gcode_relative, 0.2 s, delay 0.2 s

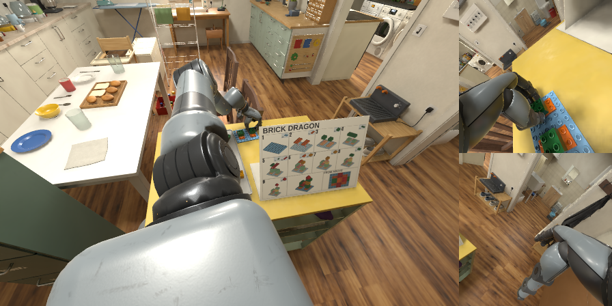R 617 -34 1320, 0 0 -100, 100 0 0, 96, tips 17 -13 122, 29 106 123, 6 107 125, -18 107 121. L 422 699 900, -1 0 -100, -100 7 1, 25, tips 17 -25 123, 25 -67 125, 6 -67 125, -14 -43 56. Base. Head 71 49. Camera 76 74 1509, 21 62 -75, 95 -33 0

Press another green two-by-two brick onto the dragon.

T2 G91 G1 X0.1 Y0.2 Z-6.2 A0.0 B0.0 C0.0 S10.7
